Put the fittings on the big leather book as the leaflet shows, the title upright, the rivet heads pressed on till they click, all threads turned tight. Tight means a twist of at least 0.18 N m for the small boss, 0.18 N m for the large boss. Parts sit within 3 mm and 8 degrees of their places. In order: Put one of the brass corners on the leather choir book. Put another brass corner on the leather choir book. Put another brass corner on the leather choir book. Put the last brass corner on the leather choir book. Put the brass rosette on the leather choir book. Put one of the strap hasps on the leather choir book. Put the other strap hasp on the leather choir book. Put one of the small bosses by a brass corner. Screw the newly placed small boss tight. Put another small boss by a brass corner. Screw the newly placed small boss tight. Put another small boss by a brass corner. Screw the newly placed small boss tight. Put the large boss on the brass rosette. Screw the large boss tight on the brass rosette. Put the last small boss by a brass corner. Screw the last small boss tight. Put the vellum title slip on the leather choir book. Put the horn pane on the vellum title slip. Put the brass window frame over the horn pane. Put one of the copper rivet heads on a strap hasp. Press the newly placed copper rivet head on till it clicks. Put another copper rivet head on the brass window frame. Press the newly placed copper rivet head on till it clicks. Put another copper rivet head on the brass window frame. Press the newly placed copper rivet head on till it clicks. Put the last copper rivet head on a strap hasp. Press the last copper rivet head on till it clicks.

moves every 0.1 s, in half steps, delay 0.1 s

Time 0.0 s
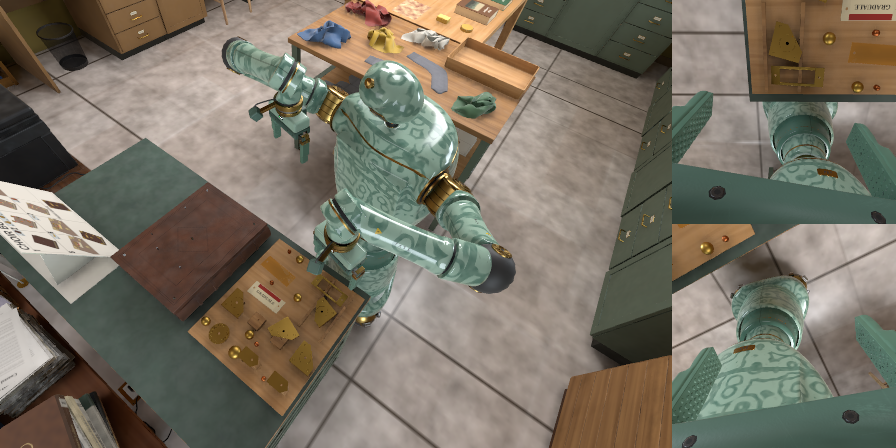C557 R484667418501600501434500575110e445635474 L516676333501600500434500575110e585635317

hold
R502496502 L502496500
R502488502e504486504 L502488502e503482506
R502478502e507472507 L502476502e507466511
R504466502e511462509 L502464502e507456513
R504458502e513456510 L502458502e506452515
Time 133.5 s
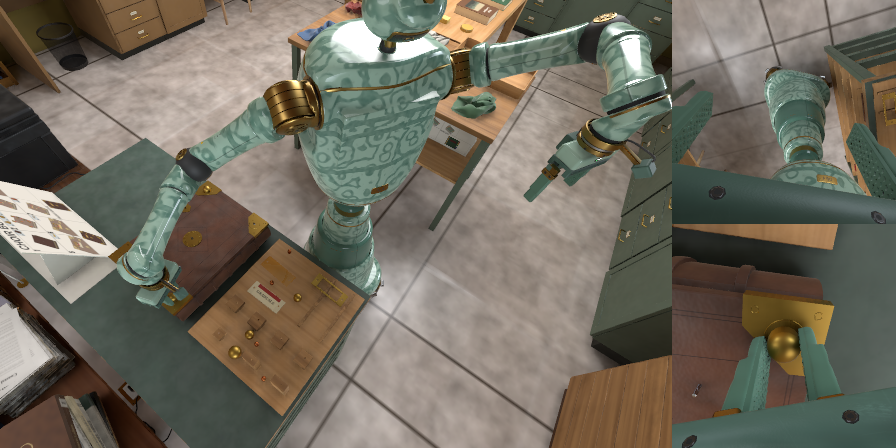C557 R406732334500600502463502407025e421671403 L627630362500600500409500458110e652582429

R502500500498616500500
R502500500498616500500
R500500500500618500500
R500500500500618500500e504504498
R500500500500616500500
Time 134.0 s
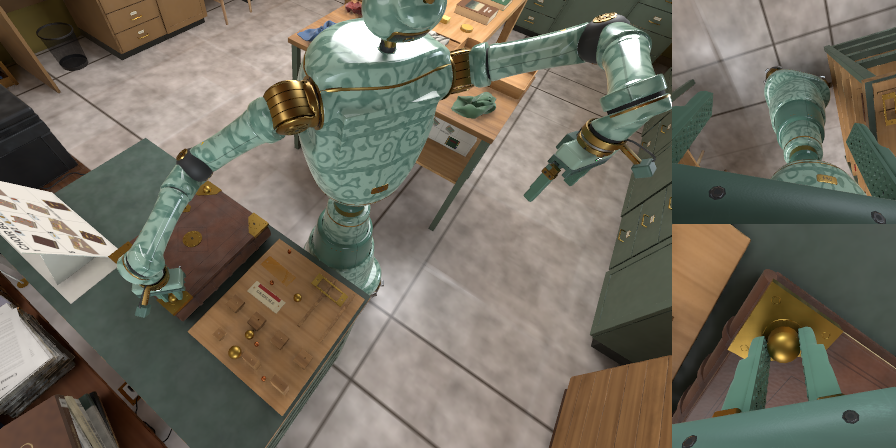C557 R406732334500600502401500490025e421671403 L628630362500600500409500458110e652582429

R500500500500616500500
R500500500498616500500
R500500500498616500500e504508502
R500500500500616500500
R500500500500616500500
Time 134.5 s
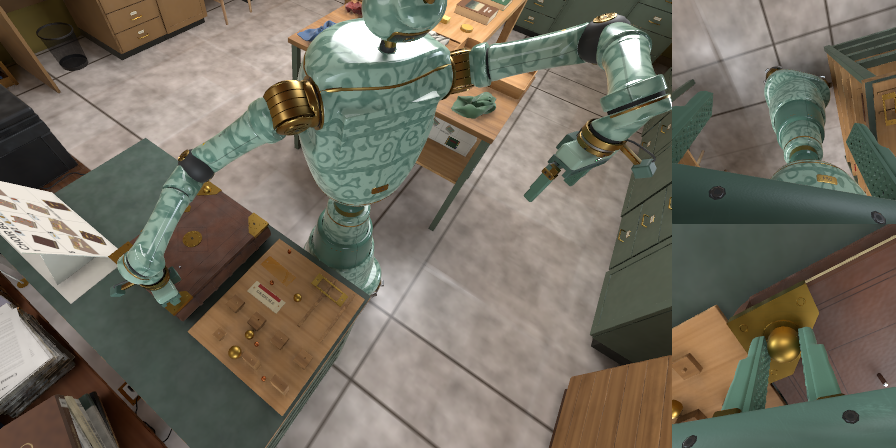C557 R406732334499600501444499583025e422672403 L628630362500600500409500458110e652582429

R500500500500616500500
R500500500500616500500e506506501
R500500500498612500500
R500500500498584500500
R500500502500552500500
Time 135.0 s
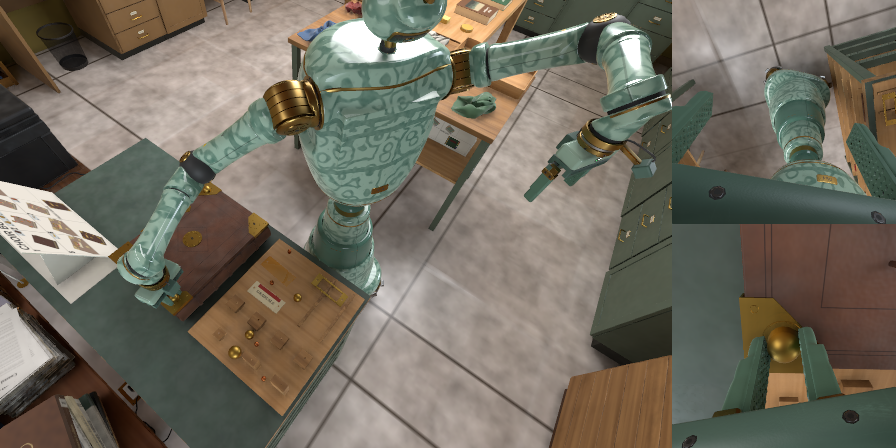C557 R406732334500600501544499590025e423673403 L627630362500600500409500458110e652582429

R500500502500526500500
hold
hold
R500500500500500500510
R500500500500500500508
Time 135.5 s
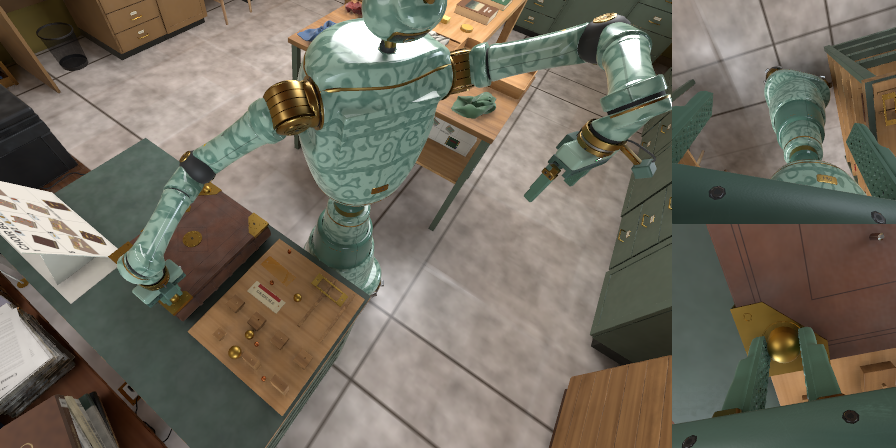C557 R406732334500600501558499581025e423673403 L628630362500600500409500458110e652582429

hold
hold
R500500500500492500500
R500500502500450500500
R500498502500408500500e502502502
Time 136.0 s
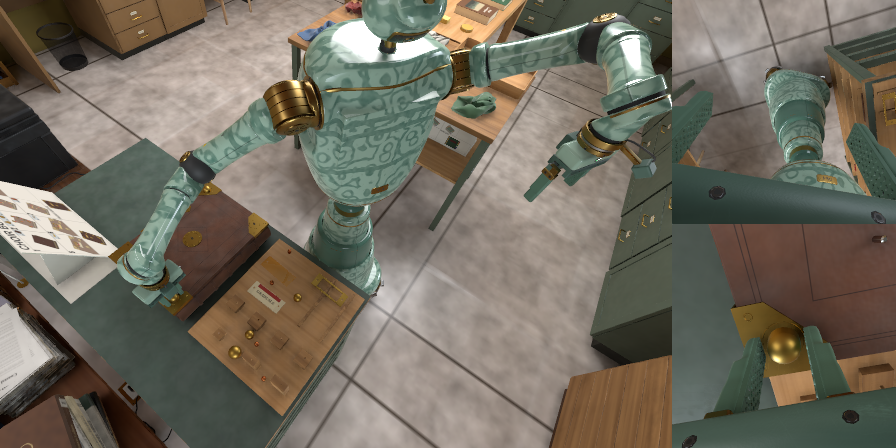C557 R406733334500600501553499585033e423673403 L628630362500600500409500458110e652582429

R500498500500388500500
R500500500500384500500
R500500500500384500500
R500500500500384500500
R500498502500384500500e500500500
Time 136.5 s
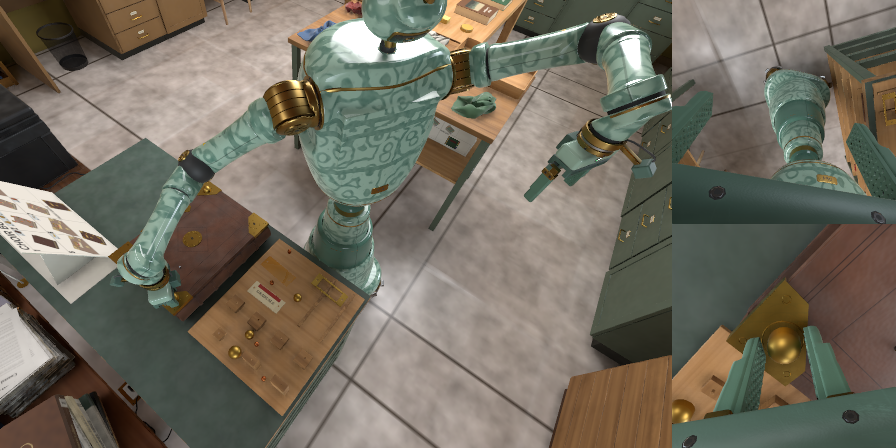C557 R406732334500600501463499593033e422672403 L628630362500600500409500458110e652582429

R502498502500384500500
R502500500500384500500
R500500500500384500500
R500500500500384500500e500500498
R500498500500384500500
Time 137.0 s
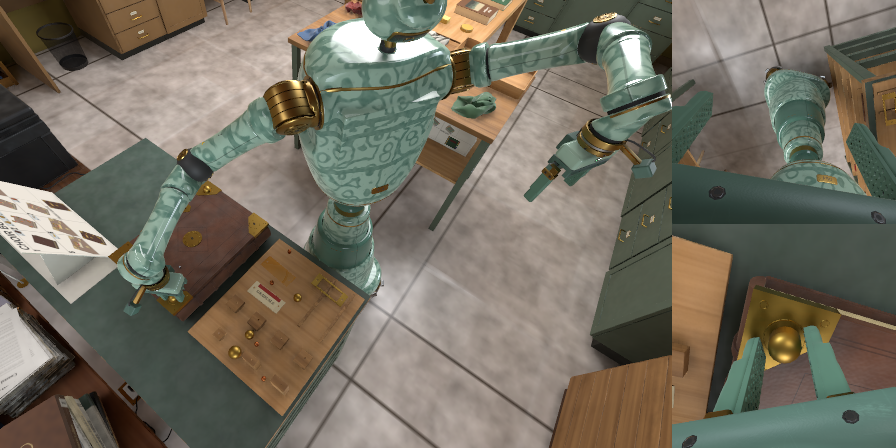C557 R406732334500600501400500500033e422671403 L627630362500600500409500458110e652582429

R500498500500384500500
R500500502500384500500
R500500502500384500500e500502500
R498500500500382500500
R500498500500382500500
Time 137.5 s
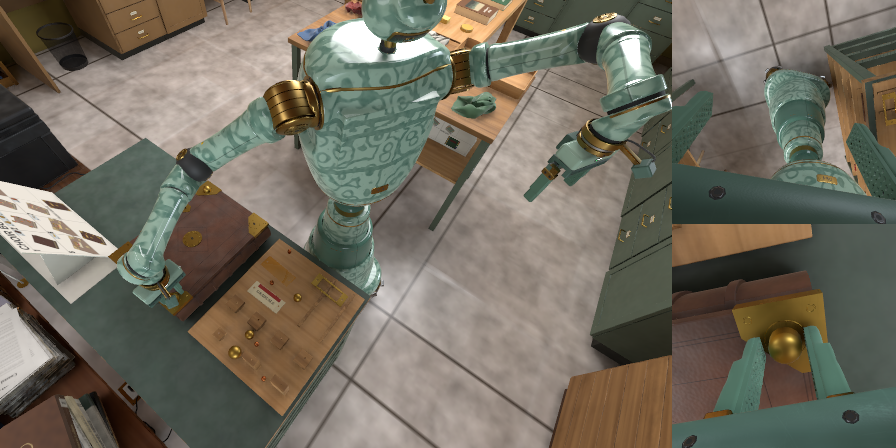C557 R406733334500600502454502411033e421671403 L627630362500600500409500458110e652582429

R500498500500384502500
R500500500498384500500e502502502
R500500502500384500500
R500500502500384500500
R500498500500384500500
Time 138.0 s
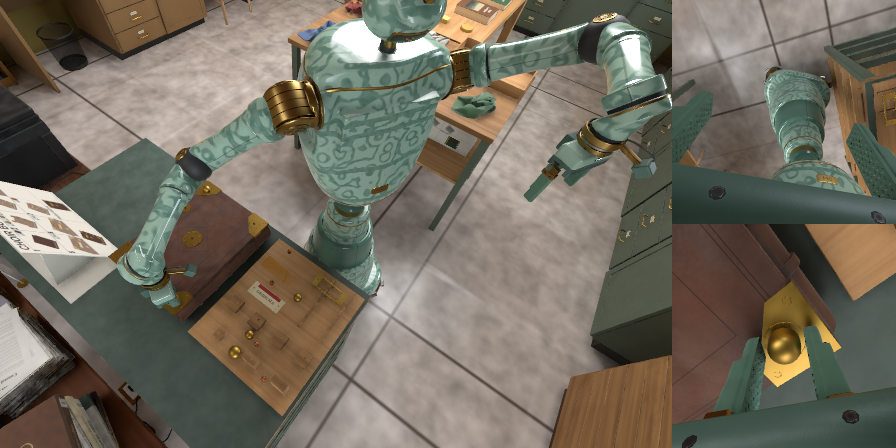C557 R406732334499600502557502418033e421671403 L627630362500600500409500458110e652582429

R500500500500384500500e502502500
R500500500500390500500
R500500500500416500500
R500498502500448500467
R500498502498476500500
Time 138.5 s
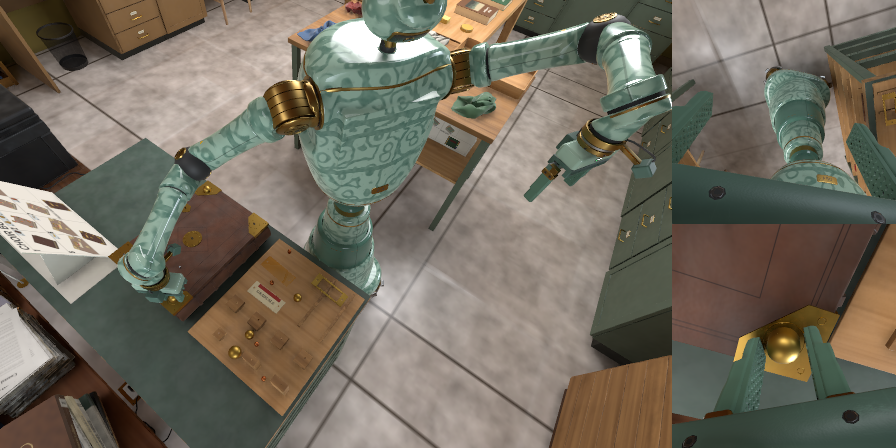C557 R406733334499600502600501497033e421670403 L628630362500600500409500458110e652582429

hold
R500500500500500500500
R500500500500508500500
R500500500500548500500
R500500500500592500500e504506498
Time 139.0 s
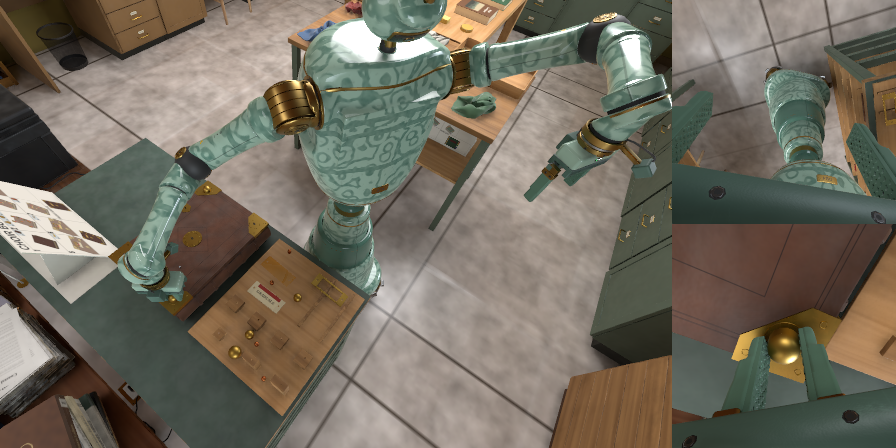C557 R406732334499600501600501496025e421670403 L628630362500600500409500458110e652582429

R500500500500612500500
R500500500500616500500
R500500500500616500500
R500500500500616500500e502504500
R500500500500616500500
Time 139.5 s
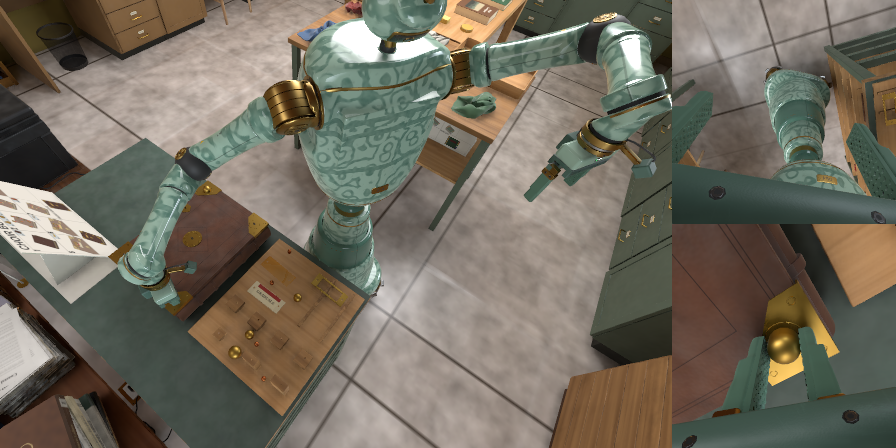C557 R406732334499600502547502412025e421670403 L628630362500600500409500458110e652582429

R500500500500616500500
R500500500500616500500e504504500
R500500502500616500500
R500500502500618500500
R500500502500618500500
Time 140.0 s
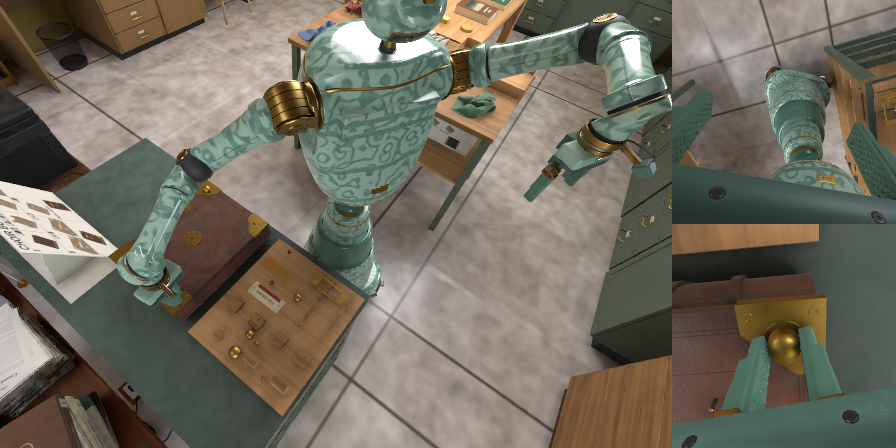C557 R406732334500600502444501417025e421671403 L627630362500600500409500458110e652582429

R500500502500616500500e504506500
R500500502500616500500
R500500502500616500500
R500500502500616500500e504504500
R500500502500616500500
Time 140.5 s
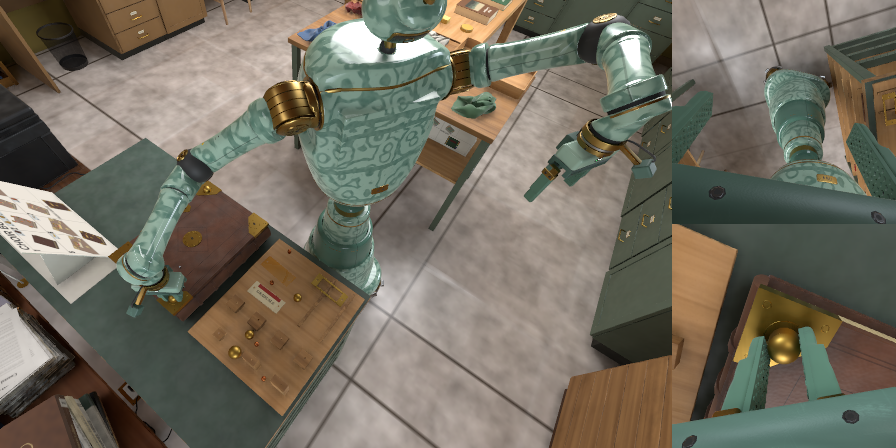C557 R406733334500600502400500501025e422671403 L628630362500600500409500458110e652583429

R502500502500616500500
R502500502500616500500e504506500
R502500502500616500500
R502500502500616500500
R502500502500616500500
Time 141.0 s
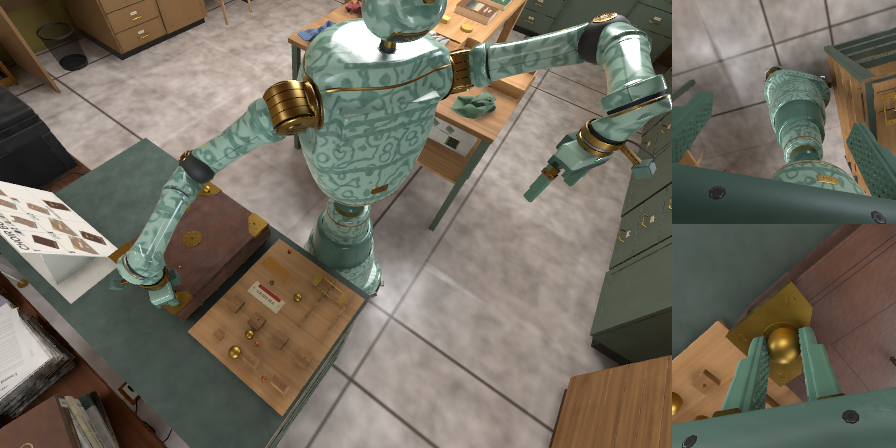C557 R406733334500600501464499593025e423673403 L627630362500600500409500458110e652582429

R502500502500616500500e504506498
R502500500500612500500
R502500500500584500500
R502500500500552500500
R502500500500526500500
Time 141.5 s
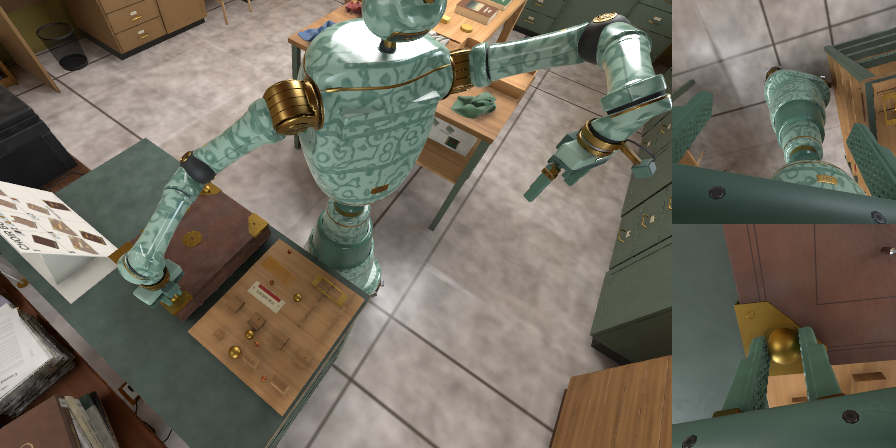C557 R406733334499600501549499587025e423673403 L627630362500600500409500458110e652582429

hold
hold
R502500500500498500510
R502500500500498500508
hold
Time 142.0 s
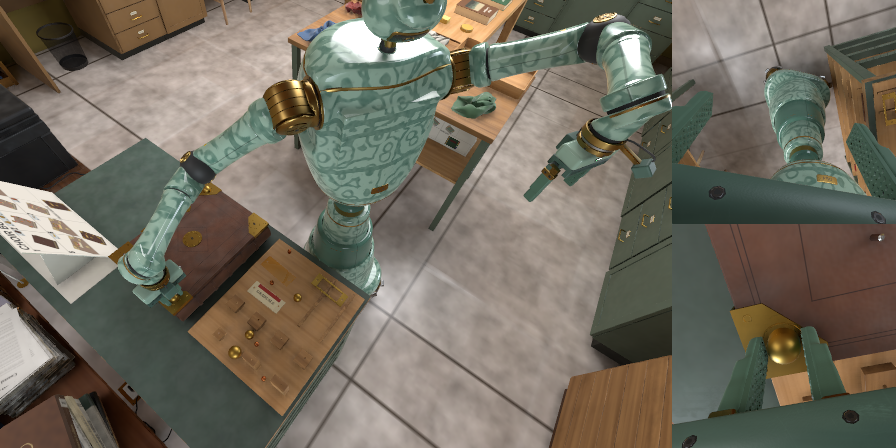C557 R406733334499600501558499581035e423673403 L627630362500600500409500458110e652582429

hold
R498498500500492500500
R498498500500452500500
R500500500500408500500e502502500
R502500500500388500500
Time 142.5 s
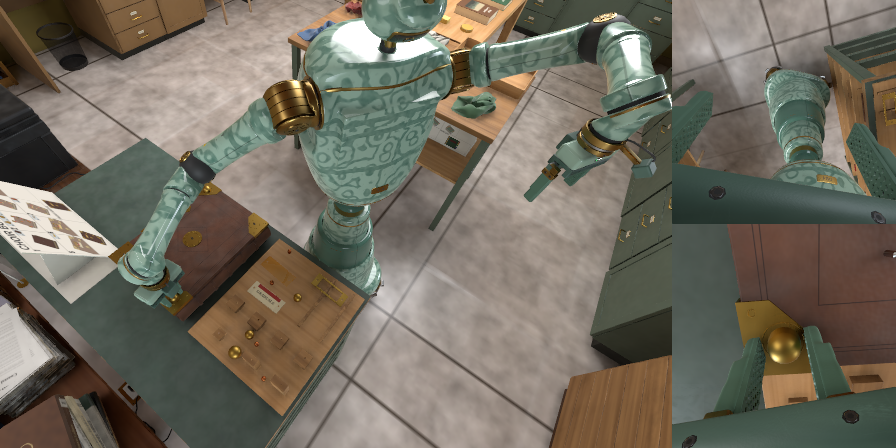C557 R406733334499600501537499593033e423673403 L627630362500600500409500458110e652582429

R500500500500384500500
R500498502500384500500
R500498502500384500500e498498500
R500500500500384500500
R500500500500384500500
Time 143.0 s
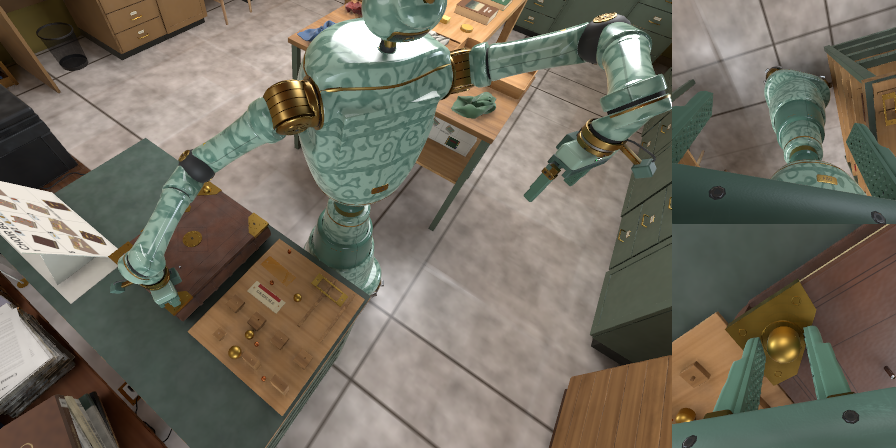C557 R406733334500600501435499576033e422672403 L627630362500600500409500458110e652582429

R500500502502384500500e498498498
R500500502500384500500
R500500500500384500500
R500498500500384500500
R500498500500384500500e500500498
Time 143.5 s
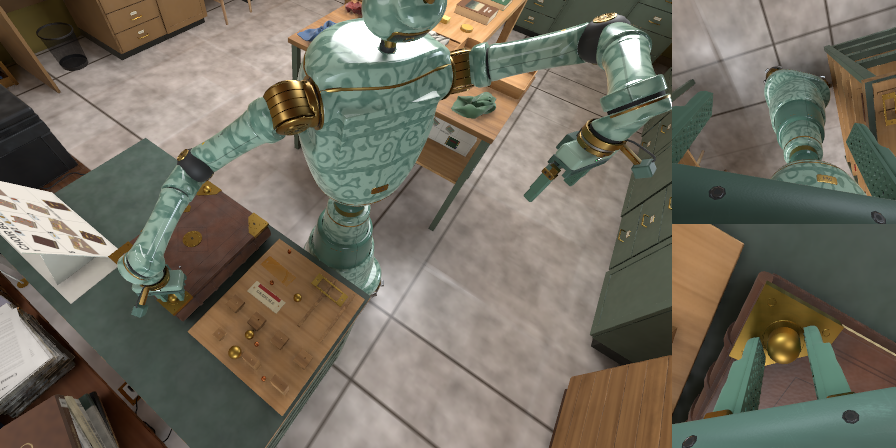C557 R406733334500600501401500489033e422672403 L627630362500600500409500458110e652582429

R500500500500384500500
R500500500500384500500
R500498502500384500500
R500498502500384502500e500500502
R500500500500382502500
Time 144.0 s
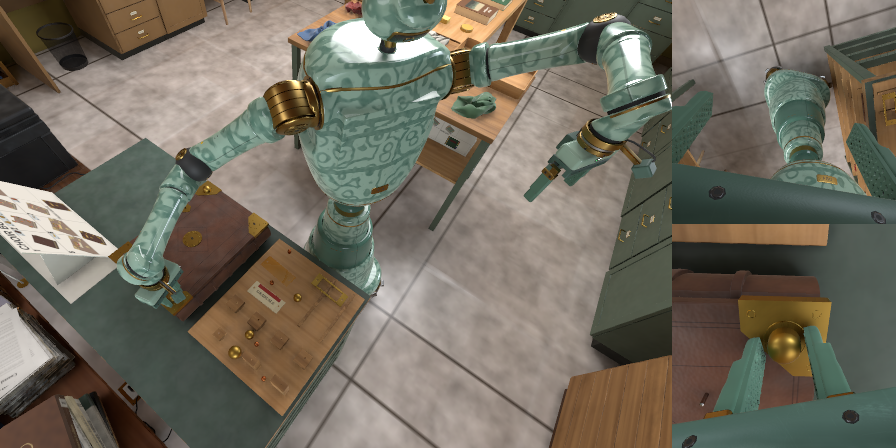C557 R406733334500600502474502403033e421671403 L627630362500600500409500458110e652582429

R500500500500384500500
R500500500500384500500
R500500502500384500500e502502502
R500498502500384500500
R500498500500384500500
